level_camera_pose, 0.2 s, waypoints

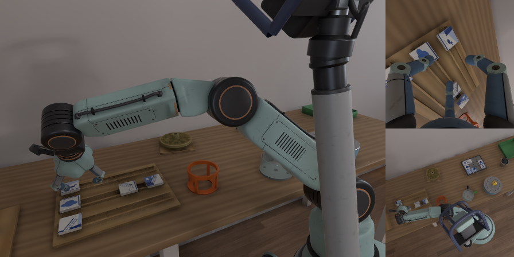R -328 383 576, -25 82 52, 60 -30 74, 70, tips 0 -43 146, 37 21 147, -37 22 147. Base. Camera 1260, -1 39 92, 100 2 0
R418596394475582552560470574070t500500500i500500500m500500500 B500500500

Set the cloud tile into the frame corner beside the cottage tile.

R411599389474580553560470574070
